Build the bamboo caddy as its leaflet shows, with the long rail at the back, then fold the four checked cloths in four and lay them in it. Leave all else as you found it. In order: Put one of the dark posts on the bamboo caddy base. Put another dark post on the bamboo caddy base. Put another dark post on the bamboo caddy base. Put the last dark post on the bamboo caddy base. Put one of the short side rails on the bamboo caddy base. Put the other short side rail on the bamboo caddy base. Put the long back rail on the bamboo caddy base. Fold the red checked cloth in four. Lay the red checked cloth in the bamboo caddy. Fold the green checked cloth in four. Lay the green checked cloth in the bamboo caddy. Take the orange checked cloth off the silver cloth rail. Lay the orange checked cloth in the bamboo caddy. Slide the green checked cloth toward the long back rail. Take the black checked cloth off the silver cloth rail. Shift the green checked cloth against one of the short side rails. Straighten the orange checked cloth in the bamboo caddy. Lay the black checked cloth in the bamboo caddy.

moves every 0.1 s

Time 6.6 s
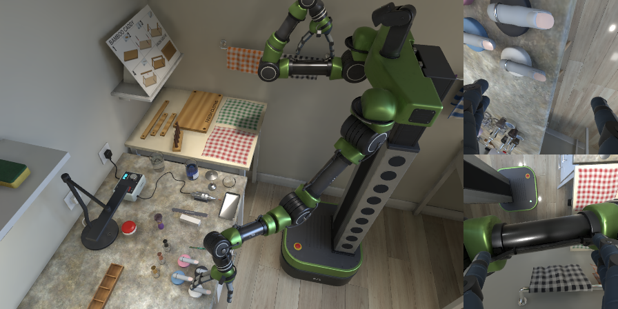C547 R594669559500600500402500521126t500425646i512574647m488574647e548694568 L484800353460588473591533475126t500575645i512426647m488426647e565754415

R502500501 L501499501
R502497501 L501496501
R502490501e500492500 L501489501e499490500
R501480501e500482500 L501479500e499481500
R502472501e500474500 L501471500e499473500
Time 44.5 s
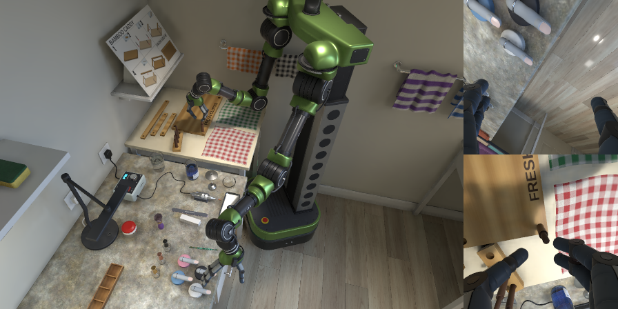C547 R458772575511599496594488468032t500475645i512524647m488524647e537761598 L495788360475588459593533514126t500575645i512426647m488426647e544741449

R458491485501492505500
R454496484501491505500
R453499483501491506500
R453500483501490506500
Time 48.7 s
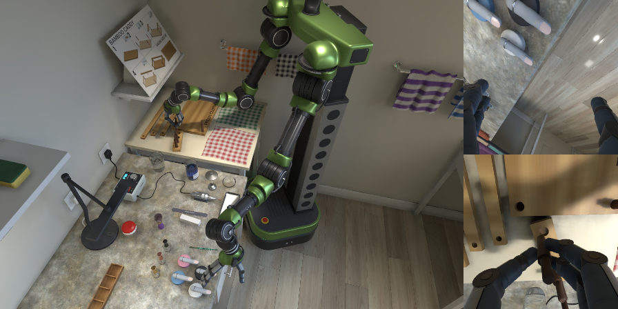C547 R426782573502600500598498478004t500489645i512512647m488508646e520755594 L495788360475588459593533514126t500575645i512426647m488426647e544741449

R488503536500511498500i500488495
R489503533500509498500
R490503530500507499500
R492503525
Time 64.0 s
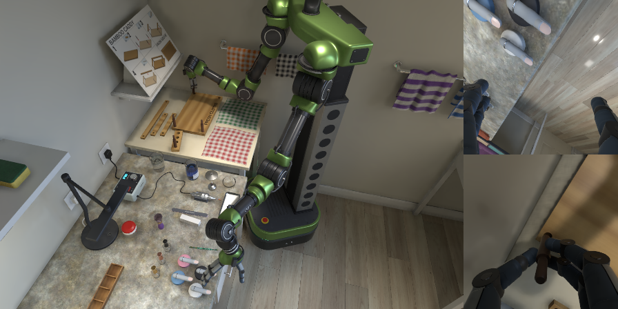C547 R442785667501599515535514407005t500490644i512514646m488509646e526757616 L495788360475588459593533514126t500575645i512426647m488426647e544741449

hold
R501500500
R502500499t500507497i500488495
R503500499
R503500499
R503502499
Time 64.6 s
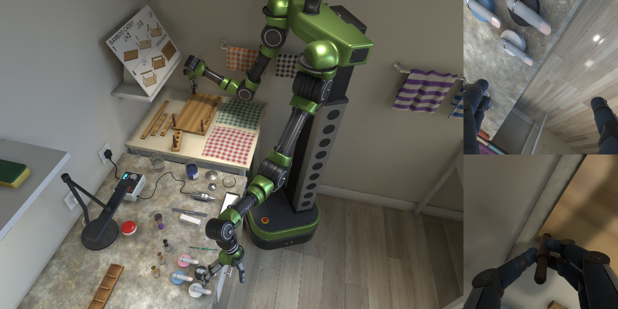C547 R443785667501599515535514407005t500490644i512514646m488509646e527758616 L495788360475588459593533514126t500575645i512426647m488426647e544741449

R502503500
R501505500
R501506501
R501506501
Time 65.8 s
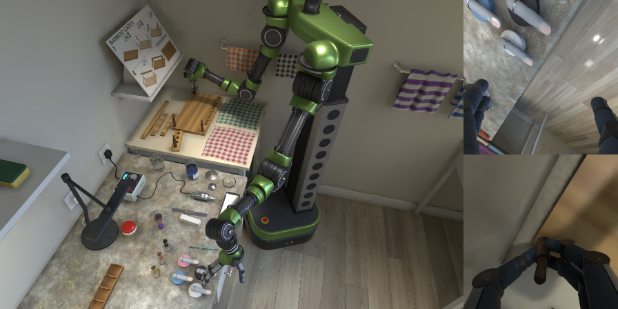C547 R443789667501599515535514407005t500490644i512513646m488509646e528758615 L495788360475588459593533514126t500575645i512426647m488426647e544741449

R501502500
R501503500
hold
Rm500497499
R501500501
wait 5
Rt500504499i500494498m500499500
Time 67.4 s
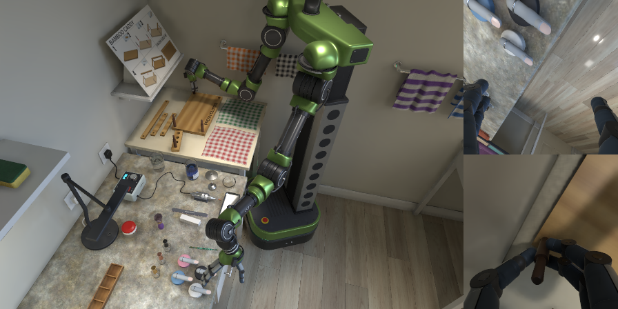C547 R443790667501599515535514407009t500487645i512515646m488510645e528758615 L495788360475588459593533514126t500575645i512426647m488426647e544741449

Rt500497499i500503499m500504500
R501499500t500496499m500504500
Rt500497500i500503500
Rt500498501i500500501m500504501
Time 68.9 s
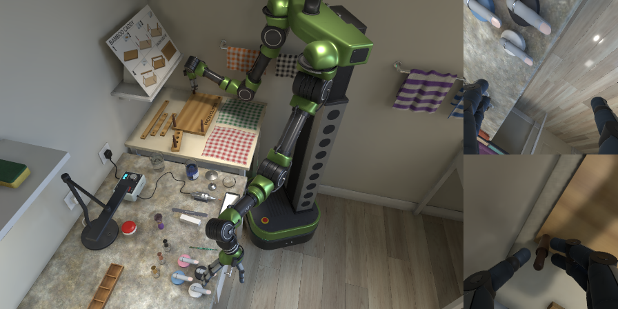C547 R443784667501599515535514407025t500478645i512520646m488520647e527758616 L495788360475588459593533514126t500575645i512426647m488426647e544741449

R505453483501494501500t500499500
R508465465501488502500t500499500i500502500m500502500
R512479449501483503500t500499500m500501500
R514488440501481504500t500498500i500501500m500501500
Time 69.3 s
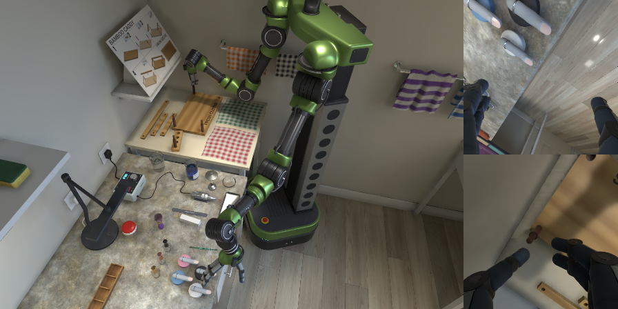C547 R445772658498599516543515411029t500477645i512522646m488522647e528758613 L495788360475588459593533514126t500575645i512426647m488426647e544741449

R513493436501479504500t500499500i500501500m500501500
R512495435501478504500t500499500i500502500
R509497435500478504500t500499500i500501500m500501500
R505498435500478504500i500501500m500501500
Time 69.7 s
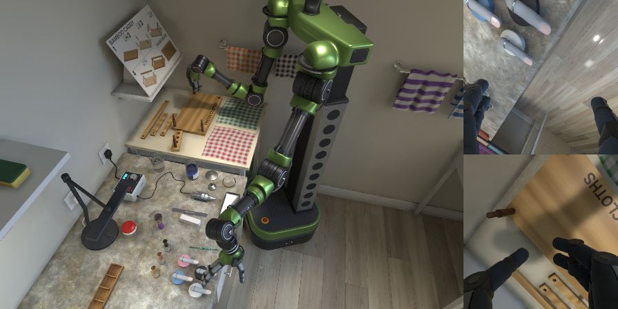C547 R448770638490598516562519424031t500475646i512524646m488523647e539761607 L495788360475588459593533514126t500575645i512426647m488426647e544741449

R501498435500478503500m500501500
R498499435500478503500t500499500i500501500m500501500
R494500435500477502500
R491500435500477502500t500499500i500501500m500501500
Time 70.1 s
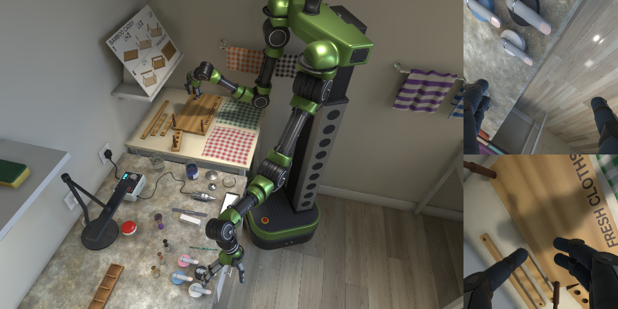C547 R447769618483598514577522440033t500474646i512524646m488524647e545762605 L495788360475588459593533514126t500575645i512426647m488426647e544741449

R488501435500477502500
R487501436500478502500i500501500m500501500
R486501436500478502500
R486501437500478502500t500499500m500501500
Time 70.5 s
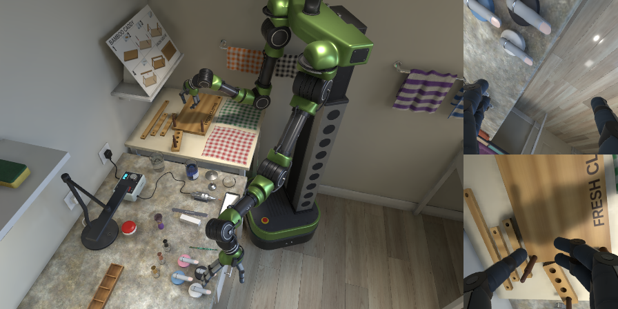C547 R444770600479597511588523458034t500474646i512525647m488525647e544762602 L495788360475588459593533514126t500575645i512426647m488426647e544741449

R485502437500478502500
R485504437500479502500
R484510439499482501500
R482517442499486501500
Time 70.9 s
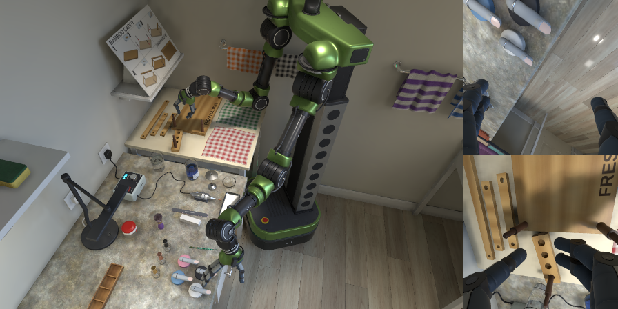C547 R439771580476597507594525479036t500473646i512525647m488526647e540761599 L495788360475588459593533514126t500575645i512426647m488426647e544741449

R481526446
R480534449t500501500m500499500
R481538451
R482537452
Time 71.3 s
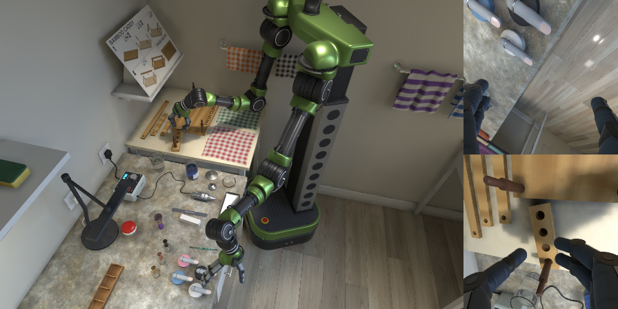C547 R431780561475597504596525488035t500474646i512525647m488525647e535760594 L495788360475588459593533514126t500575645i512426647m488426647e544741449

R488531457t500504499i500497499m500497499
R493522464t500503500i500497500m500497500
R497514474t500503499m500497499
R500509482t500501500m500499500
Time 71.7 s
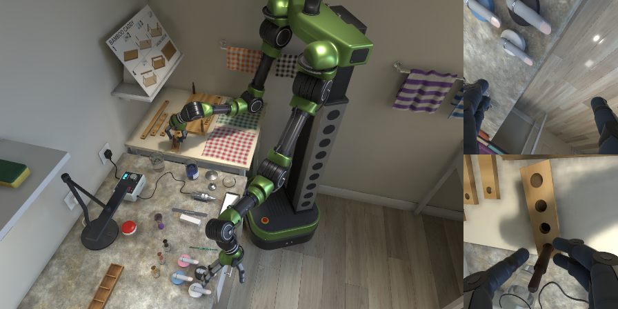C547 R428789549475597504596526488029t500477645i512523646m488522646e531758589 L495788360475588459593533514126t500575645i512426647m488426647e544741449

R501505490500499500500t500503500i500498500m500498500
Rt500499500i500500501m500501500
R500500499t500499500i500499500m500500501
Rt500503500i500496500m500496500
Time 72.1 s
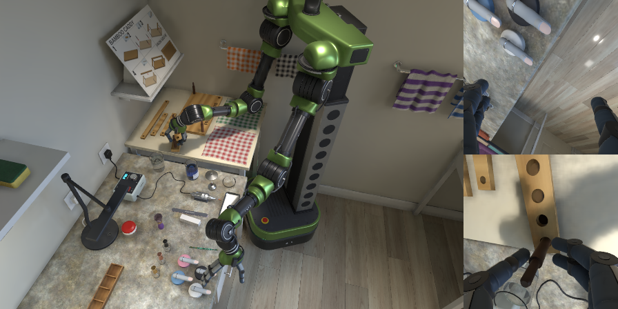C547 R428790546475597504596526489028t500477645i512522647m488522646e531758588 L495788360475588459593533514126t500575645i512426647m488426647e544741449

Ri500494499
Ri500495500m500495500
Rt500504500i500495500m500495500
Rt500504500i500495500m500495500
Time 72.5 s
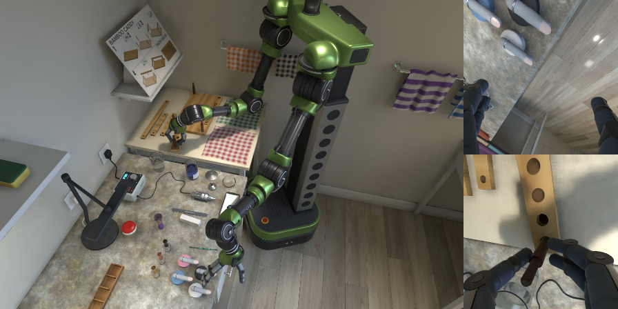C547 R428790546475597504596526489020t500481645i512517647m488518647e530758588 L495788360475588459593533514126t500575645i512426647m488426647e544741449

Rt500504500i500495500m500495500
Rt500504500i500495500m500495500
Rt500504500i500495500m500495500
Rt500499500i500495500m500498500
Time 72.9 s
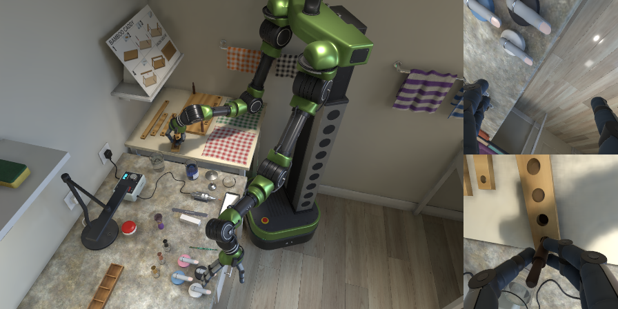C547 R428790546475597504596526489010t500485645i512512647m488512647e530758588 L495788360475588459593533514126t500575645i512426647m488426647e544741449

Rt500502499i500498499m500498499
Rt500507498i500496498m500495498
Rt500510496i500495497m500494497
Rt500507497i500496498m500495498
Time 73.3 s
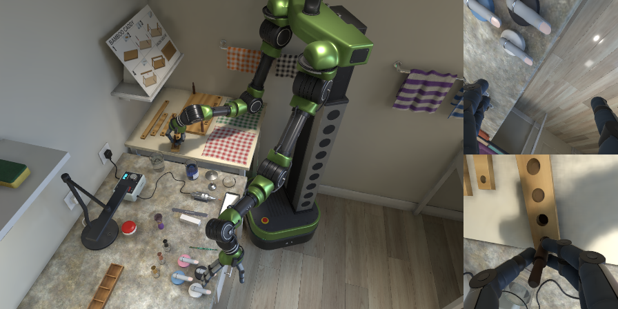C547 R428790546475597504596526489007t500487645i512510647m488511647e530758588 L495788360475588459593533514126t500575645i512426647m488426647e544741449

Rt500507498i500494498m500494498
Rt500506498i500493497
hold
hold
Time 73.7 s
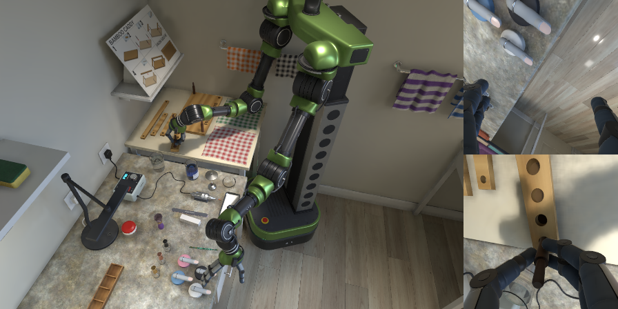C547 R428790546475597504596526489006t500488645i512510646m488510646e530758588 L495788360475588459593533514126t500575645i512426647m488426647e544741449

hold
Rt500507497
Rm500493497
Ri500493497
R500499502
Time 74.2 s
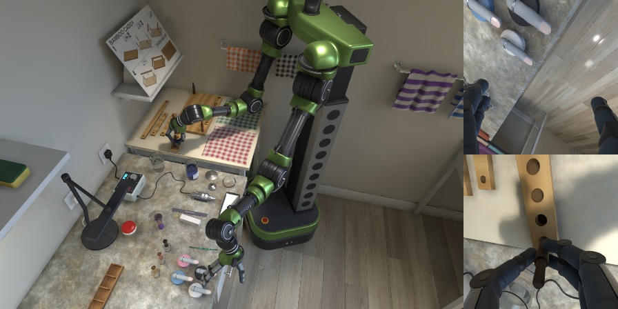C547 R428790546475597504596526489006t500488644i512510646m488510646e530758588 L495788360475588459593533514126t500575645i512426647m488426647e544741449

Ri500492497
Rt500508497
R501499501
Rm500493497
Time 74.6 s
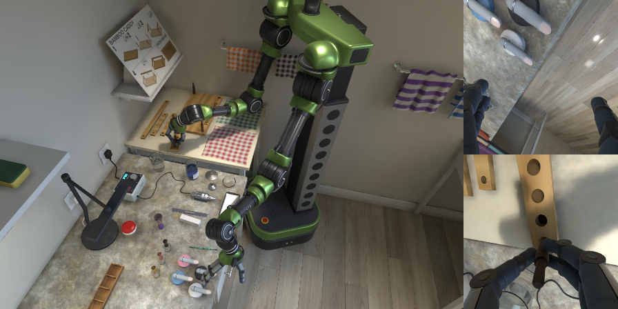C547 R428790546475597504596526489006t500488644i512510646m488510646e530758588 L495788360475588459593533514126t500575645i512426647m488426647e544741449

R501497501m500492497
R502489501
R504479502
R508469508499502499500
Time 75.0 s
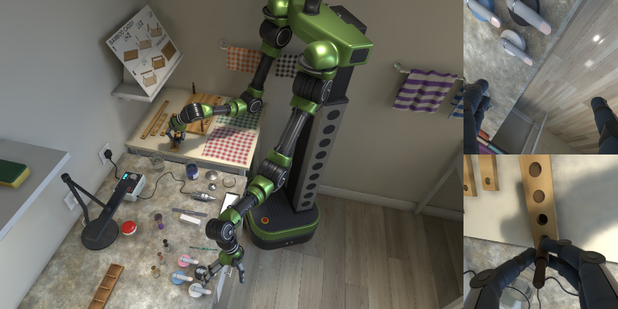C547 R428788546475597504596526489005t500488644i512510646m488510646e530758588 L495788360475588459593533514126t500575645i512426647m488426647e544741449

R512464517499505498500
R516468531499508496500
R518476543499511495500
R519483552499513494500
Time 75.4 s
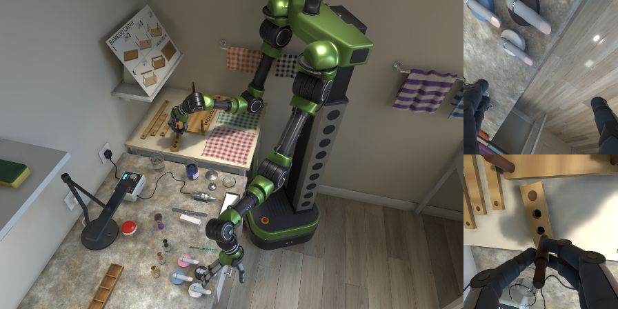C547 R432778553478597504596523482005t500488644i512510646m488510646e531758590 L495788360475588459593533514126t500575645i512426647m488426647e544741449

R520487556499514494500
R521489558499515494500
R522491558500516494500
R523493558500517494500
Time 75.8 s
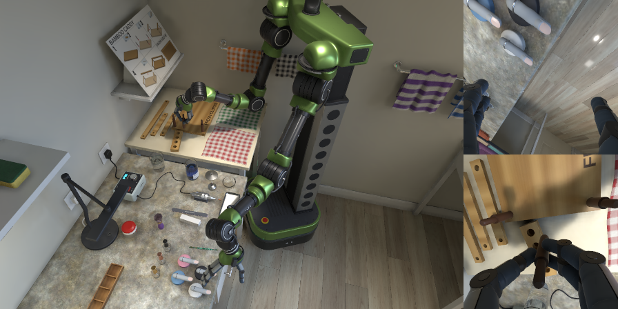C547 R438774570484599506593516467005t500488644i512510646m488510646e534760595 L495788360475588459593533514126t500575645i512426647m488426647e544741449

R524495557500518495500
R525498556500520497500
R527500554500522498500
R527503553500523500500
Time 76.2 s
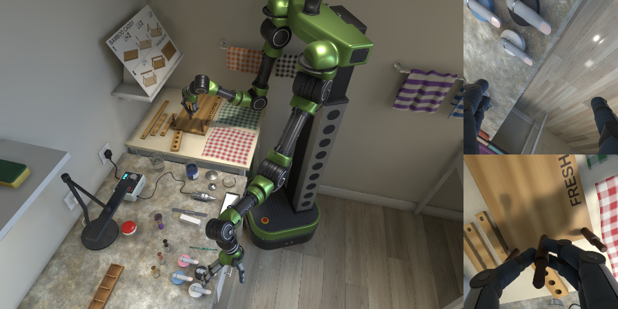C547 R447774589490599508583512446005t500488644i512510646m488510646e539761599 L495788360475588459593533514126t500575645i512426647m488426647e544741449

R528505551500523500500
R528506551501523500500
R528506550501523500500
R527506550501523500500
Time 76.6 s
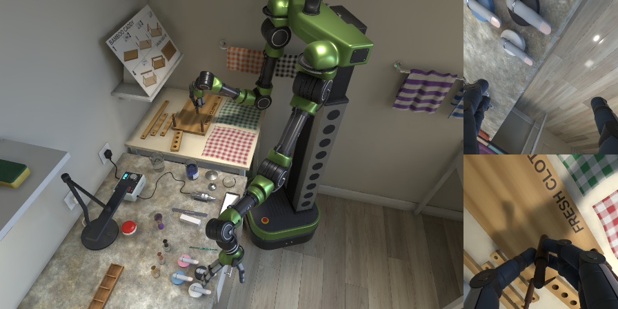C547 R454775603492599510570513430005t500488644i512510646m488510646e546762603 L495788360475588459593533514126t500575645i512426647m488426647e544741449

R527506550501523501500
R527506549501523501500
R528506549501523501500
R528506549501523500500
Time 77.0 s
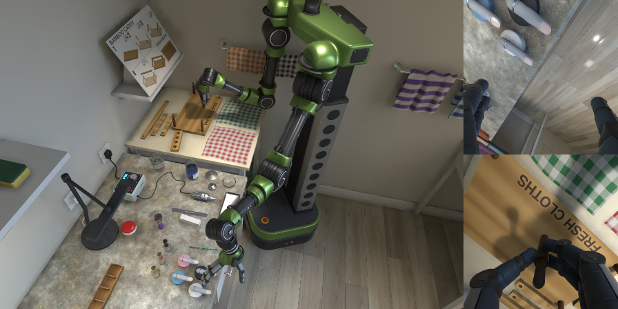C547 R464777620494599512548514413005t500488644i512510646m488510646e552763605 L495788360475588459593533514126t500575645i512426647m488426647e544741449

R528506550501523500500
R528506550501523500500
R529507551501522501500
R530509551501520501500
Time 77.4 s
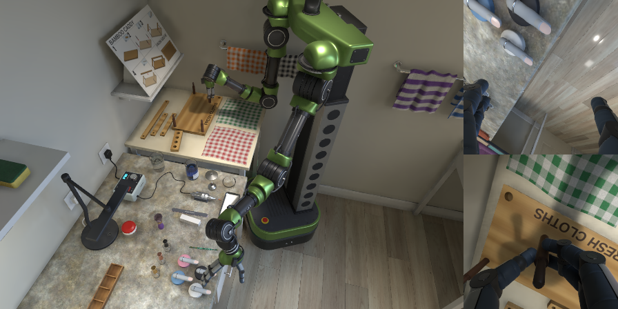C547 R472779635497599514526514404005t500488644i512510646m488510646e556763605 L495788360475588459593533514126t500575645i512426647m488426647e544741449

R532511551501517500500
R531511547500513500500
R528511542500509500500
R524510534500506500500
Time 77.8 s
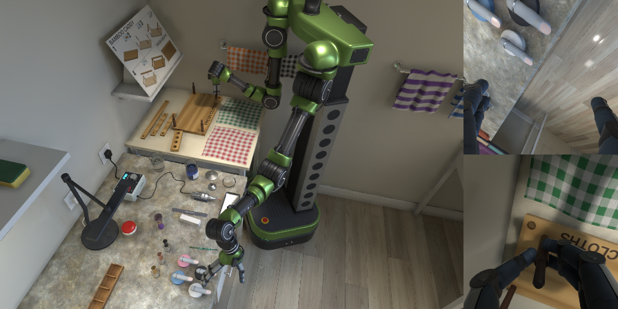C547 R481783649498599514512514402005t500488644i512510646m488510646e561763604 L495788360475588459593533514126t500575645i512426647m488426647e544741449

R519508527501504500500
R513505517
hold
R503501504
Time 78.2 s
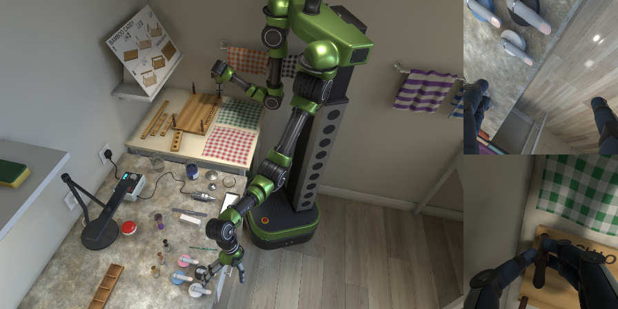C547 R485785655499599515509515402005t500488644i512510646m488510646e564763603 L495788360475588459593533514126t500575645i512426647m488426647e544741449

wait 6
R500500501
R500501501
R500502501
R501504501
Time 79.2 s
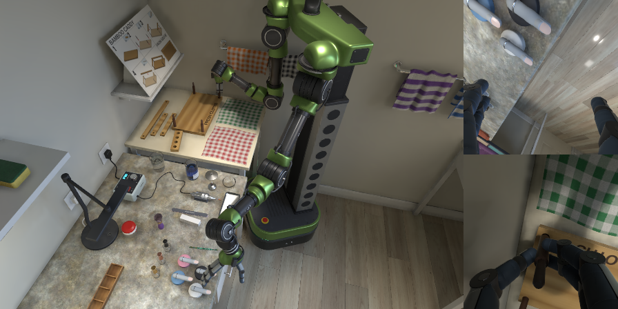C547 R485785655499599515509515402005t500488644i512510646m488510646e564763603 L495788360475588459593533514126t500575645i512426647m488426647e544741449

R501505500
R501506500
R501506501i500491496
R501506501
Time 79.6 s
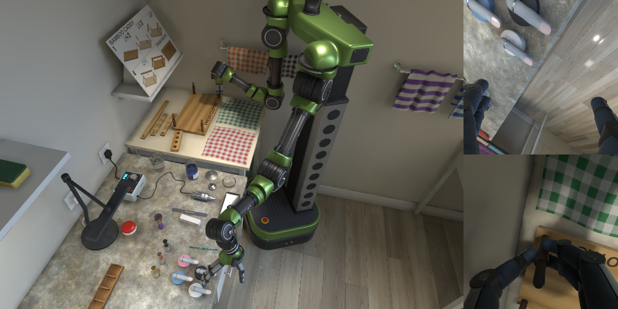C547 R485787655499599515509515402005t500488644i512510646m488510646e564763603 L495788360475588459593533514126t500575645i512426647m488426647e544741449

R501506501
R500506501
R500506501
R501505501
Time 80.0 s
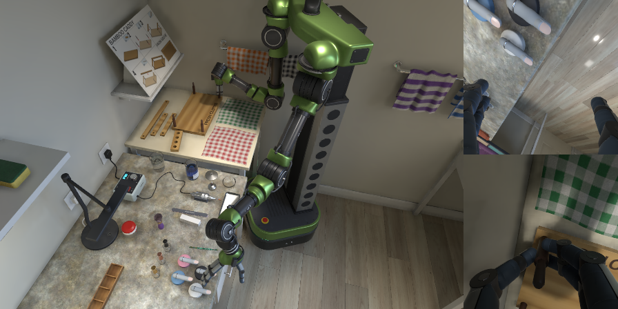C547 R485788655499599515509515402005t500488644i512510646m488510646e565763603 L495788360475588459593533514126t500575645i512426647m488426647e544741449

R501504501
R501503501
R501503501
R501503501
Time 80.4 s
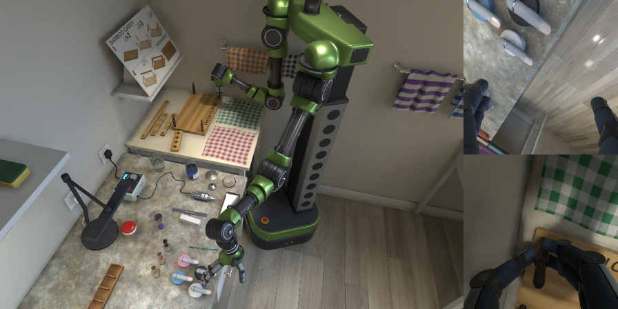C547 R485790655499599515509515402005t500488644i512510646m488510646e565763602 L495788360475588459593533514126t500575645i512426647m488426647e544741449

R501503501
hold
hold
R501500501
hold
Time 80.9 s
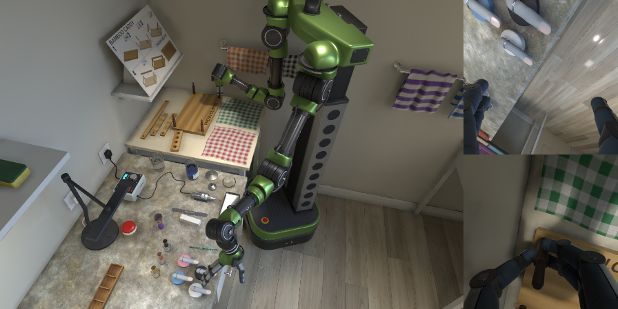C547 R485790655499599515509515402005t500487645i512509646m488509646e565763602 L495788360475588459593533514126t500575645i512426647m488426647e544741449

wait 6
Ri500493498m500494498
Rt500504499i500497499m500497499
R501502501t500499500i500500499m500501500
Rt500498500i500501500m500502500
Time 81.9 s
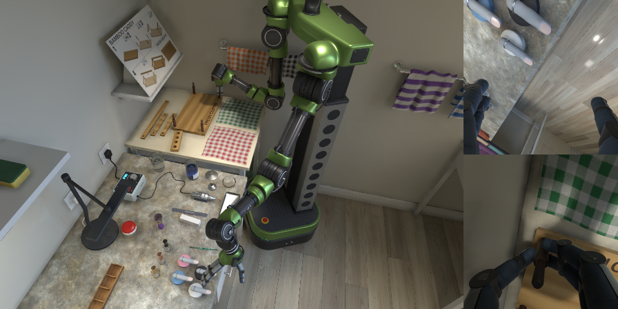C547 R485790655499599515509515402007t500486645i512510646m488510646e565763602 L495788360475588459593533514126t500575645i512426647m488426647e544741449

Ri500501500
R500501501i500501500
Ri500501500
Rt500497500i500504500m500503500
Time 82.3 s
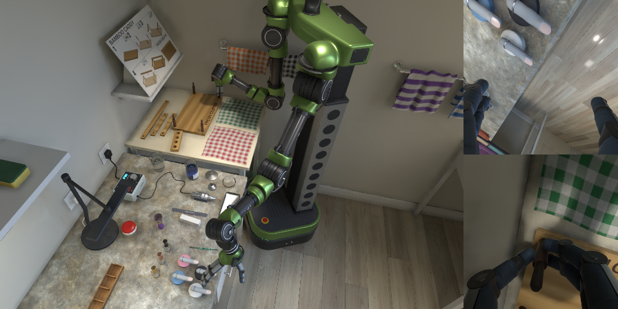C547 R485790655499599515509515402010t500485645i512511646m488512646e565763602 L495788360475588459593533514126t500575645i512426647m488426647e544741449

Ri500505500m500504500
Ri500503500m500503500
Rt500500501i500502500m500503500
Rt500497500i500505500m500505500
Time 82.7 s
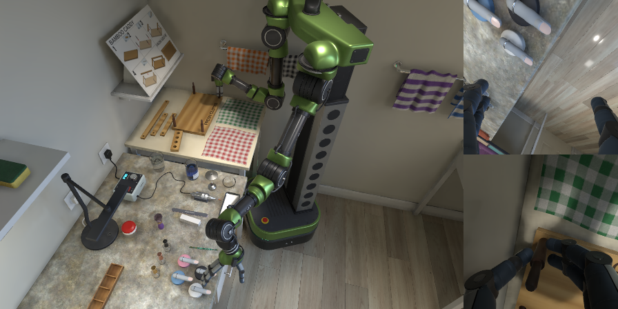C547 R485790655499599515509515402017t500482645i512515646m488516646e565763602 L495788360475588459593533514126t500575645i512426647m488426647e544741449

R501499501t500497500
Ri500504501
hold
hold
R490499499t500499500i500501500m500501500
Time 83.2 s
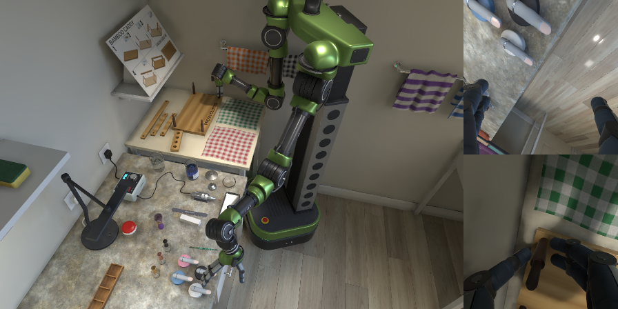C547 R485790655499599515509515402024t500479645i512520647m488520646e565763602 L495788360475588459593533514126t500575645i512426647m488426647e544741449

R479499497t500497500i500502500m500503500
R466496492500496501500
R459495486499492501500i500502500
R460492479499486502500
